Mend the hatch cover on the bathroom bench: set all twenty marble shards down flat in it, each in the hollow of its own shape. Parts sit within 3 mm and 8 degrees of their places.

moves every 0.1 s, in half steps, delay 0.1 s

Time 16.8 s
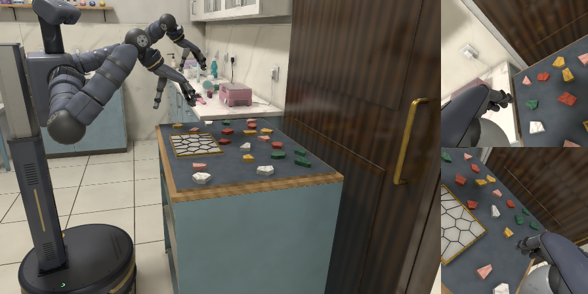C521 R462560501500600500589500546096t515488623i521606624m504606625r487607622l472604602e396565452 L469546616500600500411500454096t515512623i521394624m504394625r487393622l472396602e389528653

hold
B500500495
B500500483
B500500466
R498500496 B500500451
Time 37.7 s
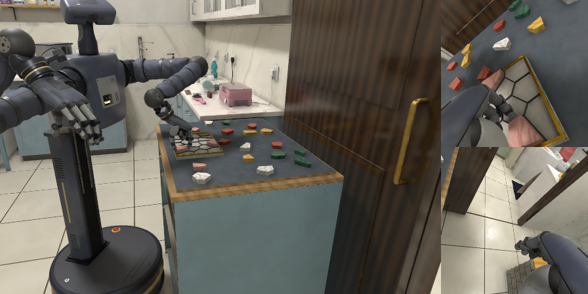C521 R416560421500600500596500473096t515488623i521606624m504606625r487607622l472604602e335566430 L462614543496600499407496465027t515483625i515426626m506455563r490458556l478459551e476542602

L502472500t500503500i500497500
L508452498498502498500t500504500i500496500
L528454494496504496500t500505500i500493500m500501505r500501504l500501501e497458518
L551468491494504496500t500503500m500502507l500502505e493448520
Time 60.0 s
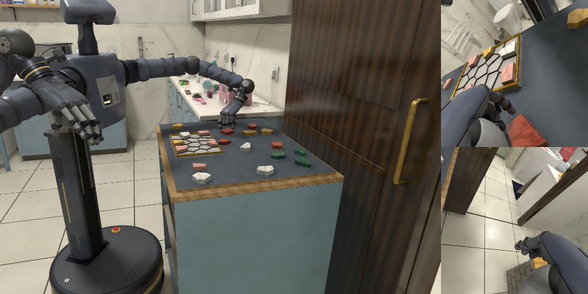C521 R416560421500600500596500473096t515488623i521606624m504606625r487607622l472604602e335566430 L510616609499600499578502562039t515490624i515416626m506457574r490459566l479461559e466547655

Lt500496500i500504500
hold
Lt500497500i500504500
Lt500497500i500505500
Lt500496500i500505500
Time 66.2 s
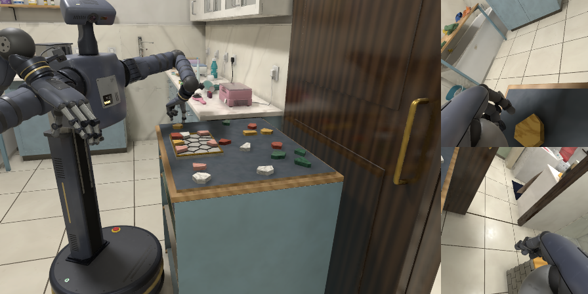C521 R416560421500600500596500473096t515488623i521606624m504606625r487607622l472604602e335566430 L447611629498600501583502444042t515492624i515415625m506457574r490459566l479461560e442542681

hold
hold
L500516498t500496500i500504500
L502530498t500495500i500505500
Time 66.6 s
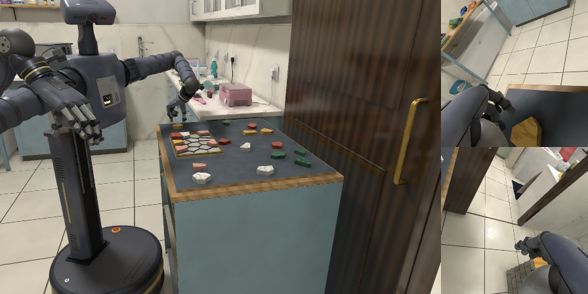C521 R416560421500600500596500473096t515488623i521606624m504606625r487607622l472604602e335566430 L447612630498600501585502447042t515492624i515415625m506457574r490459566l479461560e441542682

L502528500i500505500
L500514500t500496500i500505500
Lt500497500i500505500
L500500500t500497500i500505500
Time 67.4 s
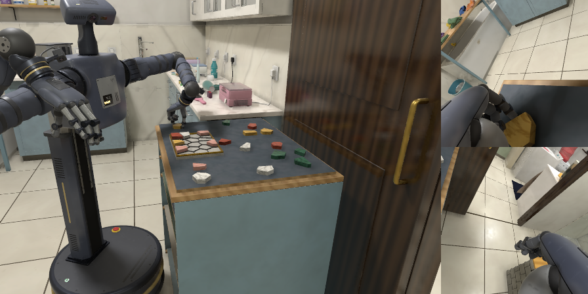C521 R416560421500600500596500473096t515488623i521606624m504606625r487607622l472604602e335566430 L447617630498600501584502447027t515484624i515426625m506457574r490459566l479461560e442543681

Lt501496499i501504499r500500499l500500499
Lt501491499i501508499m500500497r500500497l500500497
Lt500488498i501511498l501500497
L500496500500498500500m500500497r500500497
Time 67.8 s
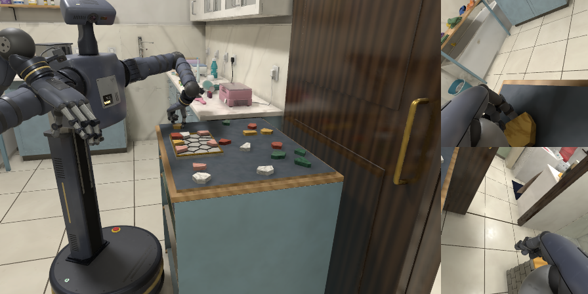C521 R416560421500600500596500473096t515488623i521606624m504606625r487607622l472604602e335566430 L447617630498600501584502447025t515483624i515428625m506457572r490459564l478461558e442543681

L500474498500494500500t500488498i501512497m500500497r500500497l501499498
L500452492500490500500m500500497l501500498
L505446476500478500500m500500497r500500497l500500498
L512454459500466500500m500500497r500500497l500500498
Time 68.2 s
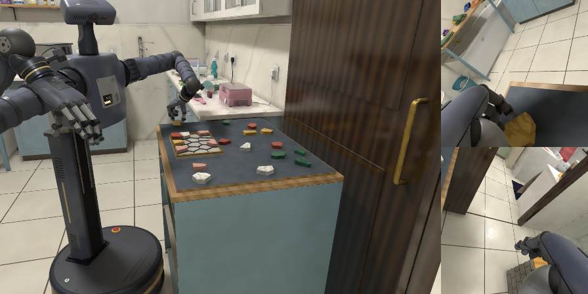C521 R416560421500600500596500473096t515488623i521606624m504606625r487607622l472604602e335566430 L447611628498600501587502452025t515482624i515428625m506456569r490460561l479460555e441543682

L522466439500462500500e534472472
L526476425500460500500i502512498m500500497r500499497l500499498e547470457
L527488415500460500500e551474451
L527496411500460500500e549482451
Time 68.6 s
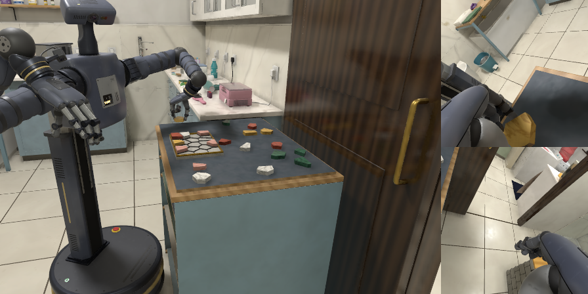C521 R416560421500600500596500473096t515488623i521606624m504606625r487607622l472604602e335566430 L452604615498600501598502478025t515482624i515428625m506456565r490459558l478460553e447537676

L527500411498460500500m500499498r500499498l500499498e545486451
L529500412498460500500e541490450
L529500412498460500500e537490452
L529502412498460500500m500499499r500498499
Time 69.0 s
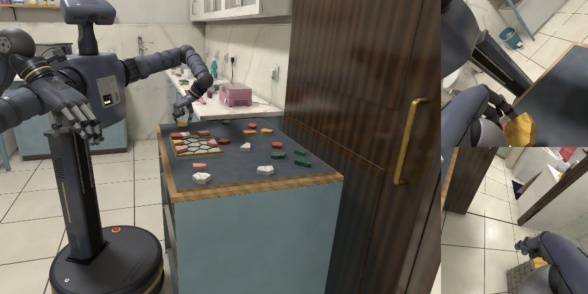C521 R416560421500600500596500473096t515488623i521606624m504606625r487607622l472604602e335566430 L458604596498600501600502507025t515482624i516428625m506456563r490458556l478458551e457534665

L529500410498460498500
L527500409498460498500
L527500411498460500500e527496452
L529502412498460500500e525494449
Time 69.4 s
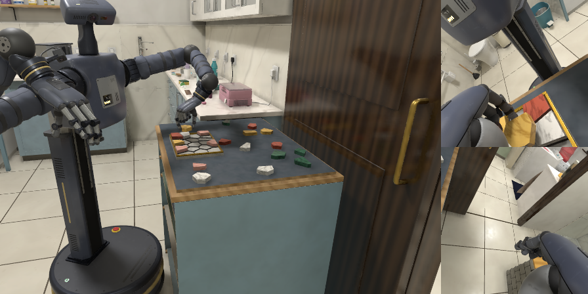C521 R416560421500600500596500473096t515488623i521606624m504606625r487607622l472604602e335566430 L464604574498600500592502539026t515482624i516428625m506455562r490457555l478458551e466533651

L529502412498460498500e523494449
L527502411498458498500e521496449
L527508419498458498500e517498457
L522516433500454500500e512508475
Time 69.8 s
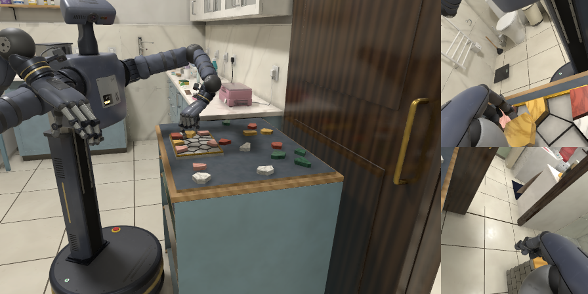C521 R416560421500600500596500473096t515488623i521606624m504606625r487607622l472604602e335566430 L470604556499600499576502565026t515482624i516428625m506455562r490457555l478458551e470532640

L512514463500430500500e495500514
L505506488498406498500e476466539
L500500502498406496500e466428530
L496498502498416498500
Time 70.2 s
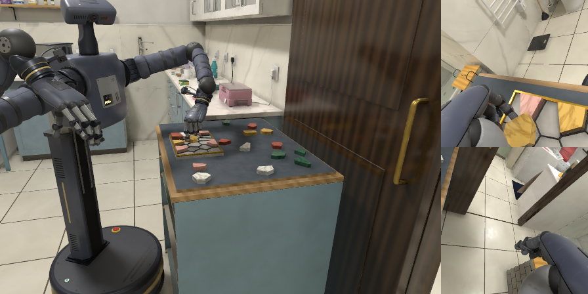C521 R417560421500600500596500473096t515488623i521606624m504606625r487607622l472604602e335566430 L472606551499600499535501594026t515482624i516428625m506455562r490457555l478458551e469529643

L498498500498426498500
L502498500498446500500t502488499e466392438
L500498502500468500500e480446463
L498500502500478502500e495486490
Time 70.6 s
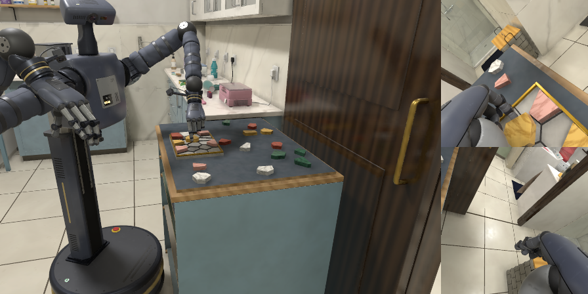C521 R416560420500600500596500472096t515488623i521606624m504606625r487607622l472604602e335566430 L471606551501600499488501599026t515482625i516428625m506455562r490457555l478458551e461506635

L500500502500480502500e503508510
L500500500500480500500
L500500498500478498500
L502498500500478498500
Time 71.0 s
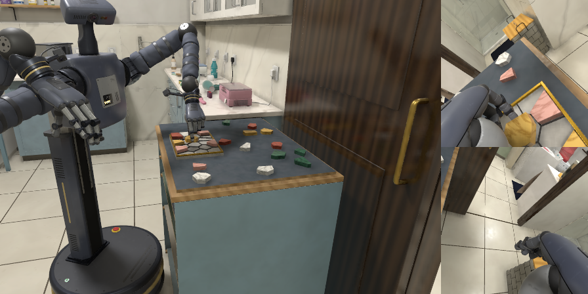C521 R416560421500600500596500473096t515488623i521606624m504606625r487607622l472604602e335566430 L471606551500600499475501597026t516482625i516428625m506455562r490457555l478458551e462508637

L502498500498480500500
L500498500498480500500
L500500500500480500500
L500500500502472500500
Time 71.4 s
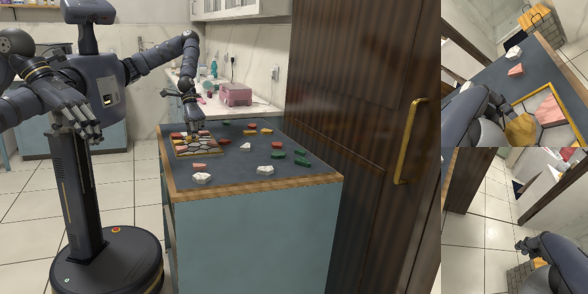C521 R416560421500600500596500473096t515488623i521606624m504606625r487607622l472604602e335566430 L471606551501600498461502592026t516482625i516428625m506455562r490457555l478458551e464516643

L498500500500444500500e517530491
L500502498500418500500
L505510488498424500500
L507522476500448500500
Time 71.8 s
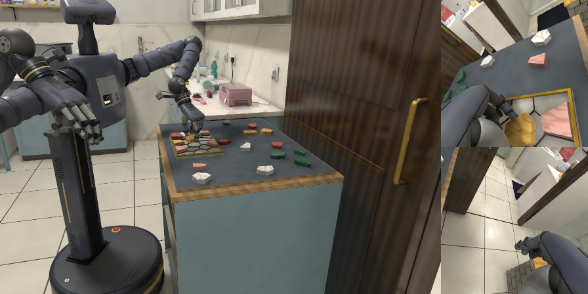C521 R416560421500600500596500473096t515488623i521606624m504606625r487607622l472604602e335566430 L472606551501600499425502566026t516482625i516428625m506455562r490457555l478458551e467522640

L505520480500474500500
L502508492500490498500
L500500500500498498500
hold
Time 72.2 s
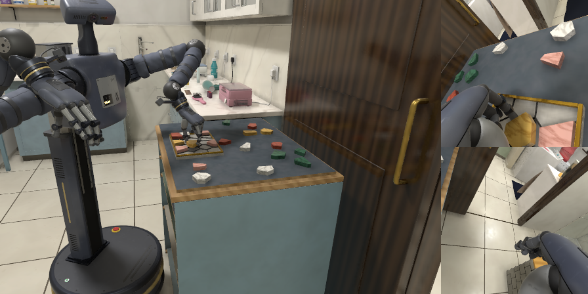C521 R416560421500600500596500473096t515488623i521606624m504606625r487607622l472604602e335566430 L473609547502600499415503552026t516482625i516428625m506455562r490457555l478458551e471526631

hold
hold
L500510502500502502500
L500518504
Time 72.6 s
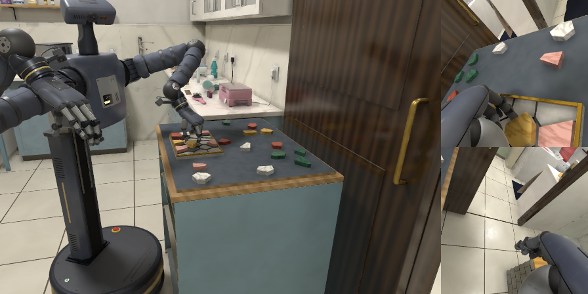C521 R416560421500600500596500473096t515488623i521606624m504606625r487607622l472604602e335566430 L473610547502600499415502552026t516482625i516428625m506455562r490457555l478458551e472526631

L500522504
L500520500500502502500t500488498
L500512500
hold
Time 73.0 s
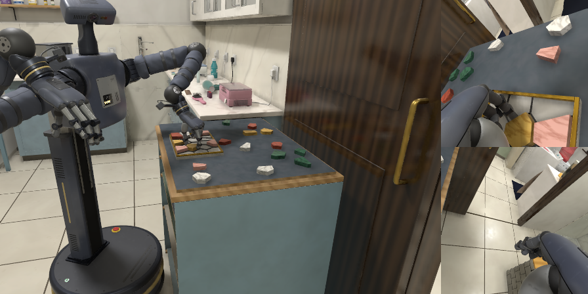C521 R416560421500600500596500473096t515488623i521606624m504606625r487607622l472604602e335566430 L473614548501600499416501554026t515482625i516428625m506455562r490457555l478458551e472529631

hold
L500500500t500491498i500509498
L502498500t500497500i500503500
Lt500501500i500499500
L500494500t500502500i501498500
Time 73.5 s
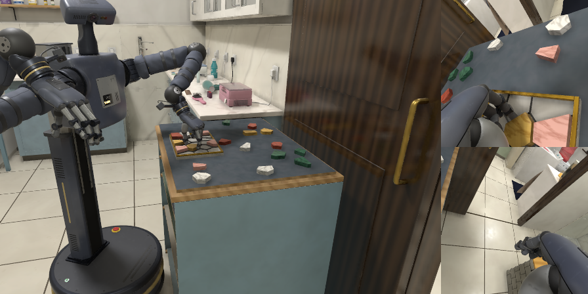C521 R416560421500600500596500473096t515488623i521606624m504606625r487607622l472604602e335566430 L473614548500600499416501554026t515483624i515428625m506455562r490457555l478458551e472530631

L502472500t500503500i500497500
L508452498500498500500t500504500i500496500
L526450496500496500500t500508500i500489500m500501505r500502504l500501504
L549464493500496500500t500506500i500491500m500502507l500501503
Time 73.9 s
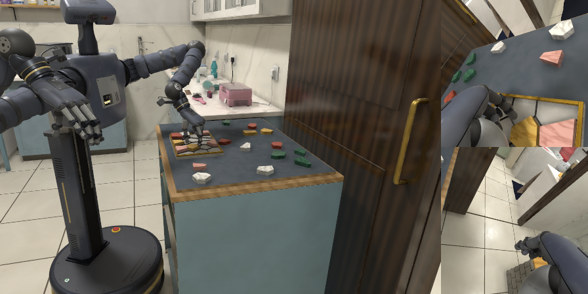C521 R416560421500600500596500473096t515488623i521606624m504606625r487607622l472604602e335566430 L474609548501600499415501553031t515486625i515424626m506455562r490457555l478458551e471526633

L575480490500494500500m500501508r500502507l501502506e496490502
L593494490500494500500m500500506l500500503e500498494
L603498488500494500500m500500505r500500502l500499503e505504488
L605500488500494498500r500500502l500500502e507508482
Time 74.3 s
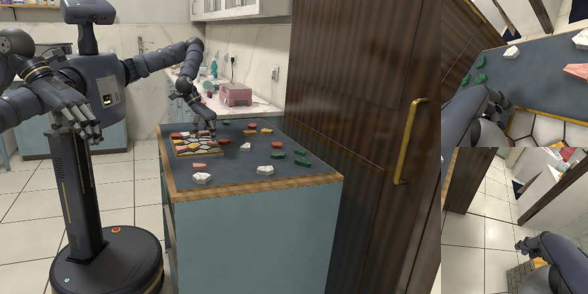C521 R416560421500600500596500473096t515488623i521606624m504606625r487607622l472604602e335566430 L488604545500600499413501550040t515491625i515416626m506456571r490459562l478460556e470524633

L607500488500494498500r500500502e509512477
L607500486500494498500e512518471
L607498486500494498500r500500502l501500501e512518467
L607500486500494498500l501500501e512522459
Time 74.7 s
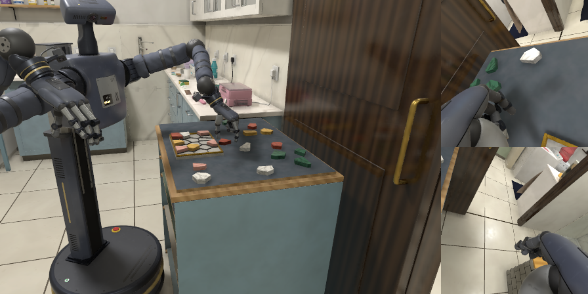C521 R416560421500600500596500473096t515488623i521606624m504606625r487607622l472604602e335566430 L511604542501600499411501546041t515492625i515416626m506457574r490459564l478460558e472526628

L607500486498494498500r500501501e513526455
L607502486r500501501l500501501e513532451
L607508486500494498500e511542443
L605516486500494498500e510554432
